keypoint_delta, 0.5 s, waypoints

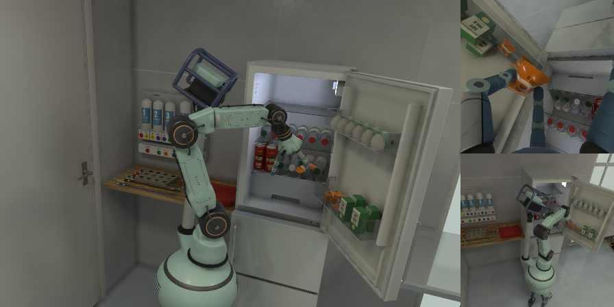R 314 452 1293, 52 83 19, -44 7 89, 96, tips 0 -45 147, 97 56 127, -7 7 147. Base. Camera 925, 2 31 95, 100 -7 0

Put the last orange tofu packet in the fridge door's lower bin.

R501500501497500503502500495t500502500i500500500m500498499 B498497406
